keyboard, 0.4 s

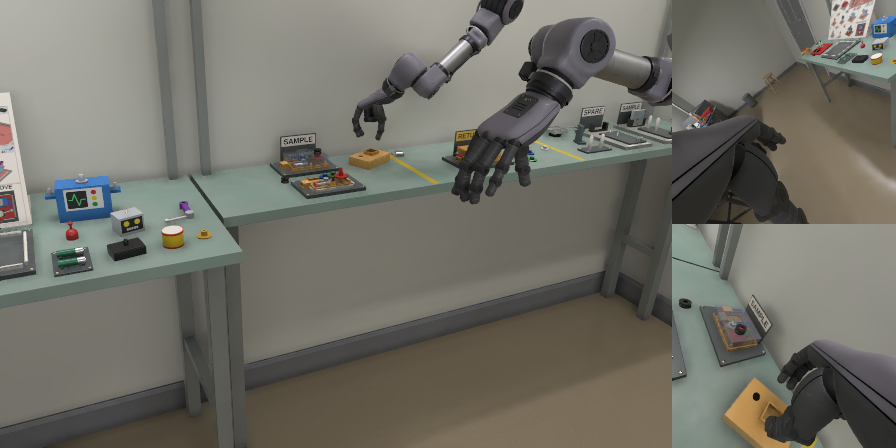R 109 495 1719, 0 100 0, -84 0 54, 44, tips 15 17 124, 23 76 126, 5 76 125, -11 40 66, -27 38 59. L 242 314 845, 0 100 0, 90 0 44, 96, tips 15 12 123, 26 -105 124, 5 -106 125, -16 -106 122, -40 -102 103. Base. Camera 587, 1 41 91, 100 -3 0

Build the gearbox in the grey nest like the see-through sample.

R> d4 f8 w11 e4 x2 thumb 0 1 0 index 0 -1 0 middle 0 -1 0 ring 0 0 1 little 0 0 1
